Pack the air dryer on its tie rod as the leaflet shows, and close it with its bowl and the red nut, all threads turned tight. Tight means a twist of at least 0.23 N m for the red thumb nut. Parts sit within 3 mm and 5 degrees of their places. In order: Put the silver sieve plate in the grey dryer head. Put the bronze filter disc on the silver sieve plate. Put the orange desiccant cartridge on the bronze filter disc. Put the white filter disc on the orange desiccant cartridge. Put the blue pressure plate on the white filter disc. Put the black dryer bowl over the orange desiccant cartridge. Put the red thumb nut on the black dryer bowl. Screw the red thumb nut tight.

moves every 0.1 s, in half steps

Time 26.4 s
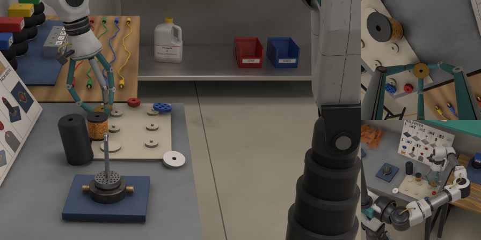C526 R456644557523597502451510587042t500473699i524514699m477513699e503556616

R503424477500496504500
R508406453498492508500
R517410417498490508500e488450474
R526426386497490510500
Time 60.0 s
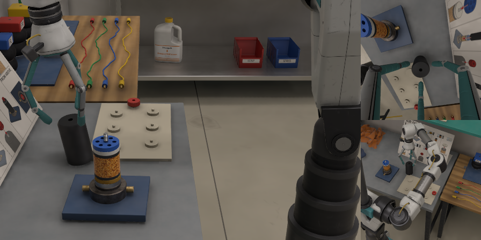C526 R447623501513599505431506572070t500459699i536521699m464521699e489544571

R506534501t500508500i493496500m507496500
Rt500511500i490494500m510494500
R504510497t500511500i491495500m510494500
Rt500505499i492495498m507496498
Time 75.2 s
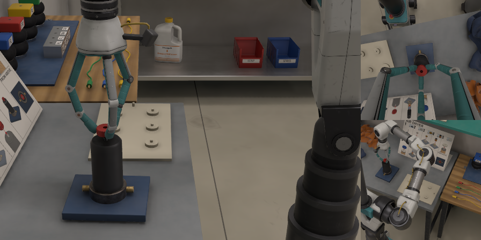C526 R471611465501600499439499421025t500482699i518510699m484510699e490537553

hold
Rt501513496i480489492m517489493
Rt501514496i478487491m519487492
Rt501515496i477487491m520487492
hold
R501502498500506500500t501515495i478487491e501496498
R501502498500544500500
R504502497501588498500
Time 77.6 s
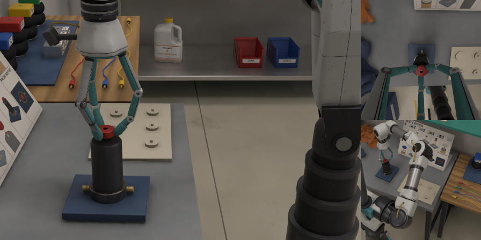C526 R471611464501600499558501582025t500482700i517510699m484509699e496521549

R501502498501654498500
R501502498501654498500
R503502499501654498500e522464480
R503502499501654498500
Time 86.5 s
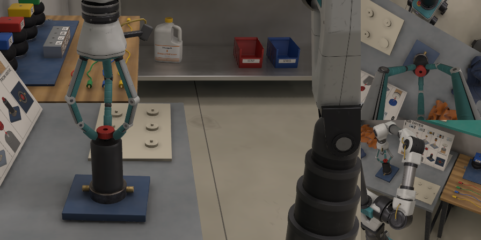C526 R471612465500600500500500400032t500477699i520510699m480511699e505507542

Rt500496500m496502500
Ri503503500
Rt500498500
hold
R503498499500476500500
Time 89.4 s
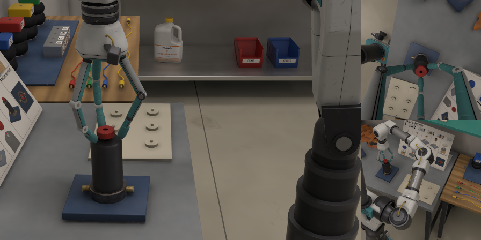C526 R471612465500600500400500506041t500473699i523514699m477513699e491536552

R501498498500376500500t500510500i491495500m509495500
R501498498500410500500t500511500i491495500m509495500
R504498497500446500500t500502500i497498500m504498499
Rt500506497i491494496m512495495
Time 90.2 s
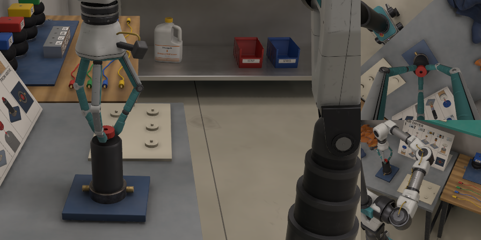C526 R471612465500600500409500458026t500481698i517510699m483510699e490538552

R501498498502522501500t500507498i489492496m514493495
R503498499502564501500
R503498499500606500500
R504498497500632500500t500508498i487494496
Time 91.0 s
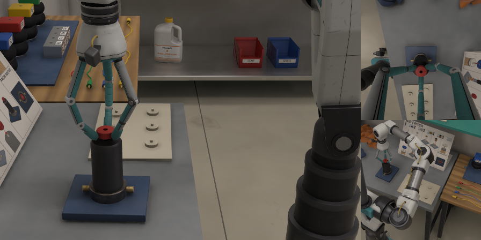C526 R471612465500600500421500561027t500481698i518510699m483510699e491534551

R501498498500650500500t500508498i487495496m512491496
R501498498500652500500
R501498498500652500500
R503498499502652501500e511470492
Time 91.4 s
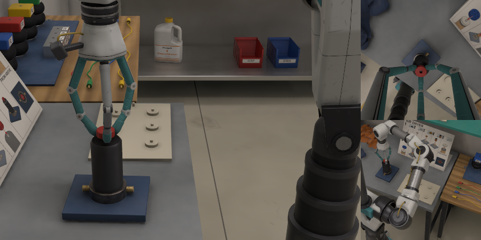C526 R471612465500600500487500599027t500480699i518510699m483510699e492530551

R503498499502650501500
R503498499500650500500
R503498499500650500500
R501498498500652500500
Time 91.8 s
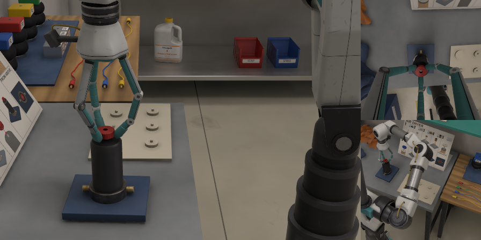C526 R471612465500600500561500579027t500480699i518510699m483509699e494526550

R503498499500652500500
R501498498500652500500
R503498499500650500500e515468488
R503498499500650500500
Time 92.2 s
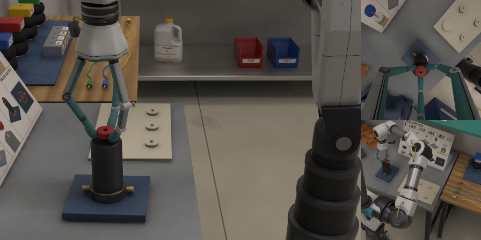C526 R471613465500600500599500513027t500480699i518510699m483509699e496521549

R503498499500650500500
R503498499500650500500
R503498499500652500500
R503498499500652500500
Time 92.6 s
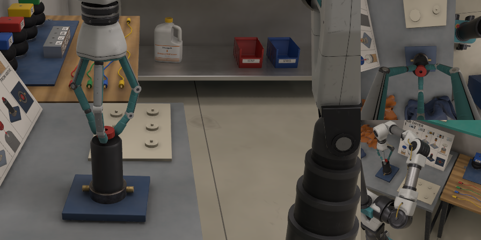C526 R471613465500600500579500439027t500480699i518510699m483509699e499516547

R503498499500652500500e525462477
R503498499500650500500
R503496499500630500500t500504499i493498498m506496498
R503496499500594500500t500499500i501500500m501500500
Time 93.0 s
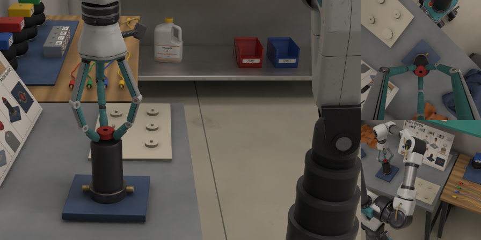C526 R471613465500600500517500401027t500479699i517510699m483509699e503510543

R503496499500556500500i501500500m500501500
Rt500499500i502501500m499501500
Rt500498500m498500500
Rt500497500i503502500m498500500
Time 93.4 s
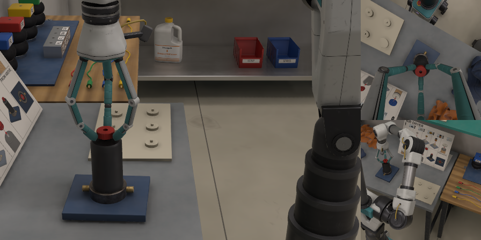C526 R471612465500600500500500400031t500478699i519510699m481511700e504508542

Rt500497500i503502500m497501500
Rt500497500i503502500m496502499
Rm497502500
R501498498500476500500i501501501
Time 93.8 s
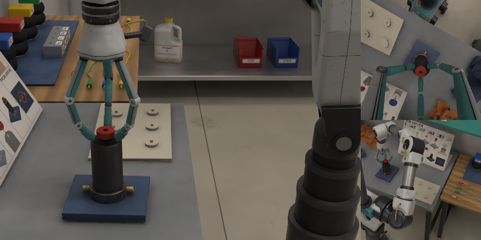C526 R471612465500600500500500400040t500474699i523513699m477513699e504508542

R503498499500432500500
R503500499500390500500t500499501
R502500501500362500500
R501500498500350500500
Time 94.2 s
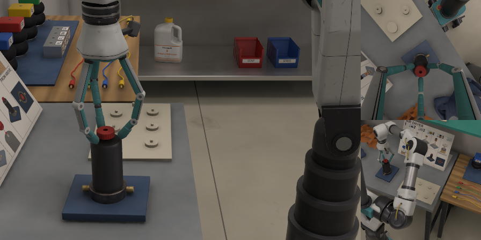C526 R471612465500600500551500414041t500473700i523513700m476513700e502511544

R501498498500344500500
R501498498500344500500
R503498499502342501500
R503498499502342501500
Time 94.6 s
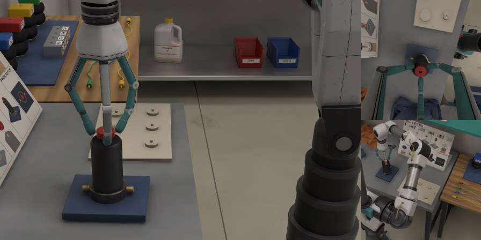C526 R471612465500600500598500478041t500472700i523513700m476513700e498518547

R501498498500342500500e485532512
R501500498500344500500
R500500500500344500500
R503500499500344500500
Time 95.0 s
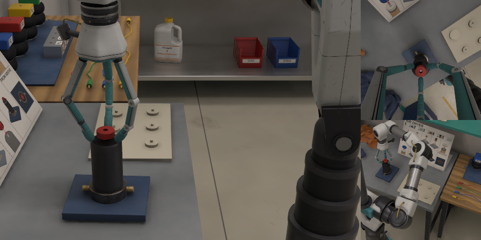C526 R471613465500600500583500556041t500473700i523513700m476513700e495523549

R503498499500342500500
R503498499500342500500
R503498499500342500500
R503498499500342500500
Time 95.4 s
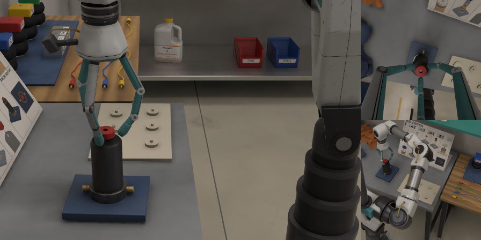C526 R471612465500600500515500599041t500473700i523513700m476513700e493528550

R503498499500342500500
R501498498500342500500e492526503
R501498498500344500500
R501500498500344500500
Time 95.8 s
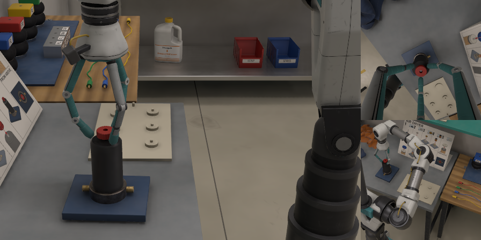C526 R471612465500600500438500578041t500473700i523513700m476513700e492532551

R501498498500342500500
R503498499500342500500
R503498499500342500500
R503498499500342500500
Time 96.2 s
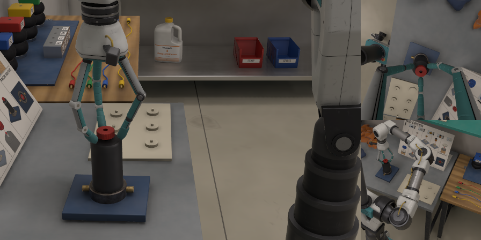C526 R471612465500600500400500508041t500473700i523513700m476513700e491536552

R503500499500342500500e495518497
R501500498500354500500t500507500i495497500m505497500
R501498498500376500500t500512500i490495500m510494500
R504498497500410500500t500505498i494497498m506497498
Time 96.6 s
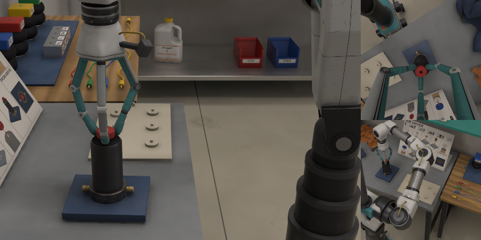C526 R471612465500600500421500438028t500480700i518511700m482510700e490538552

R503498499500446500500t500501500i499500500m501500500
Rt500507498i493494497m509496497
Rt500514497i485489495m517492495
Rt500519494i478485492m523488492
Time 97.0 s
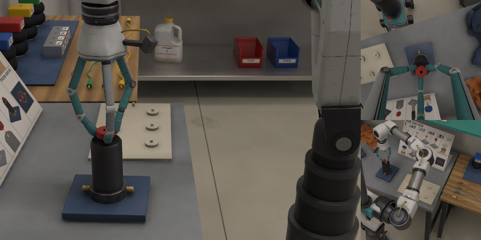C526 R471613465500600500432500426026t500481699i517511699m483510699e490539552

Ri479486491
hold
R502498496500522500500
R502498496500564500500
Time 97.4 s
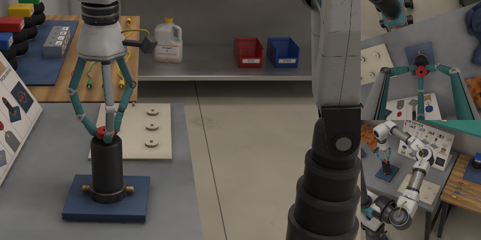C526 R471613465500600500429500429025t500482699i517510699m483510699e490539552

R502498496500606500500
R502498496500632500500
R504498497500644500500
R502498496500648500500e505480498
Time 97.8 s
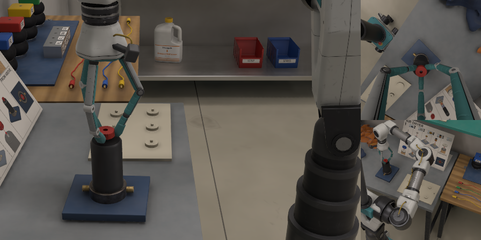C526 R471613465500600500401500487025t500482699i518509699m484510699e490538552

R502498496500650500500
R502498496500650500500i478489492m520486492
R501498498500652500500
R501498498500652500500
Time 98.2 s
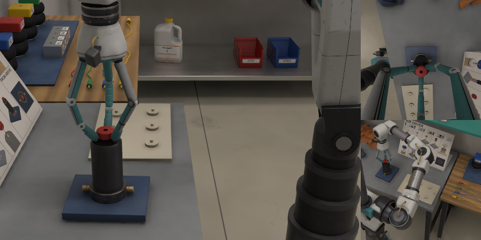C526 R471613465500600500421500561025t500482699i517510699m484510699e491534551

R501498498500652500500
R501498498502650501500e507474495
R501498498502650501500
R501498498502650501500
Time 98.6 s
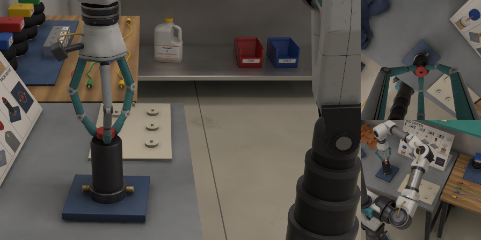C526 R471613465500600500487500599025t500482699i517510699m484510699e492531551

R503498499500650500500
R502498501500650500500
R503498499500652500500e512470495
R503498499500652500500
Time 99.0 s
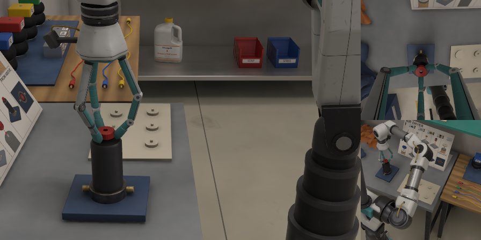C526 R471613464500600500561500579025t500482699i517510699m484510699e494527550

R503498499500652500500
R503498499500650500500i477489491
R503498499500650500500
R503498499500650500500
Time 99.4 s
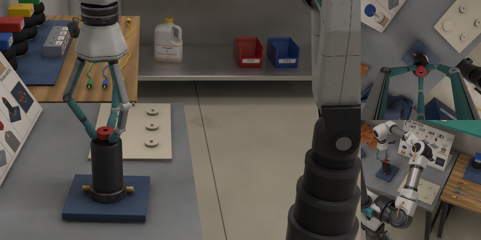C526 R471613465500600500599500513025t500482699i517510699m484510699e496522549

R504498500500650500500m519486492
R504498500500650500500e520464483
R504498500500650500500
R504498497500652500500
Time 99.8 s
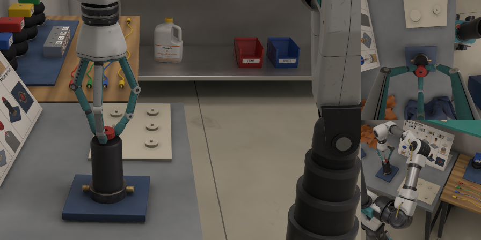C526 R471613465500600500580500439025t500481699i517510699m483509699e499516547

R504498497500652500500
R504498497500652500500
R504496497500630500500t500509497i489494496m511493496
R503496499500594500500t500501500i500500501m501500500
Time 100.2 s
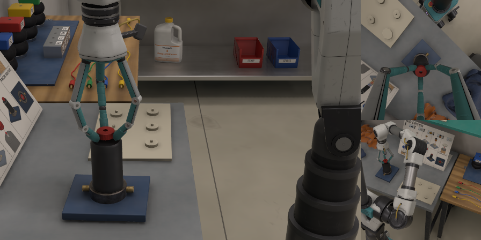C526 R471613465500600500517500401026t500481699i517510699m482509699e502511544

R503496499500556500500t500499500i501500500m499500500
R503496499t500499500i501501500m499501500
Rt500498500i501501500m499500500
Rt500498500i502502500m498501500
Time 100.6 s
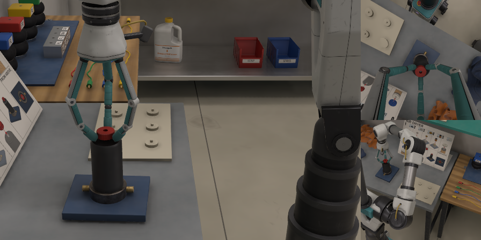C526 R471613465500600500500500400031t500478700i519511700m480511700e504509543

Rt500494500i505503500m495503500
hold
R501498498m498502500
R501498498500492500500
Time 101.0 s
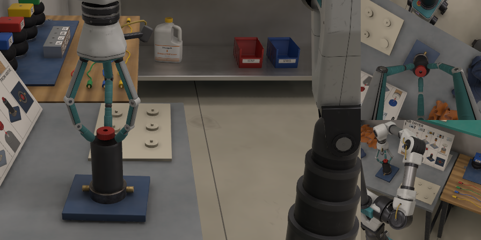C526 R471612465500600500500500400041t500473700i523514700m476513700e504509543

R501498498500454500500
R501500498500410500500
R501500498500372500500
R501500498500354500500
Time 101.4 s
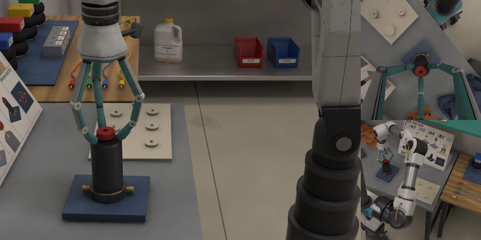C526 R471613465500600500543500410042t500472700i523514700m476514700e502512544

R503500499500346500500
R503498499500344500500
R503498499500342500500e478540513
R503498499500342500500
